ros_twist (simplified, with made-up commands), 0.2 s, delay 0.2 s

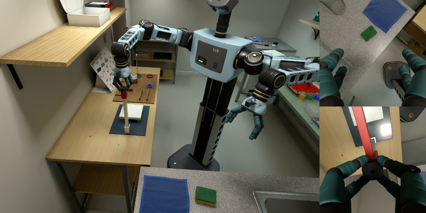R 585 -206 343, 0 0 -100, -54 84 0, 12, tips 19 -14 129, 19 14 130, -19 13 130, -19 -11 129. L 403 390 374, 42 -4 -91, -9 -100 0, 99, tips 19 58 131, 19 -57 131, -19 -58 131, -19 58 131. Base. Camera 1031 563 886, -55 -58 -60, -74 67 4

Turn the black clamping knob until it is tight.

right_twist: {linear: {x: 0.000, y: 0.000, z: 0.000}, angular: {x: 0.03, y: 0.05, z: -1.80}}
right_gripper: {position: 0.000}
right_thumb: {thumb_x: 0.000, thumb_y: 0.000, thumb_z: 0.000}
right_index: {index_x: 0.000, index_y: 0.000, index_z: 0.000}
right_middle: {middle_x: 0.000, middle_y: 0.000, middle_z: 0.000}
right_ring: {ring_x: 0.000, ring_y: 0.000, ring_z: 0.000}
left_twist: {linear: {x: 0.000, y: 0.000, z: 0.000}, angular: {x: 0.00, y: 0.00, z: 0.00}}
left_gripper: {position: 0.100}
left_thumb: {thumb_x: 0.000, thumb_y: 0.000, thumb_z: 0.000}
left_index: {index_x: 0.000, index_y: 0.000, index_z: 0.000}
left_middle: {middle_x: 0.000, middle_y: 0.000, middle_z: 0.000}
left_ring: {ring_x: 0.000, ring_y: 0.000, ring_z: 0.000}
cmd_vel: {linear: {x: 0.000, y: 0.000}, angular: {z: 0.00}}
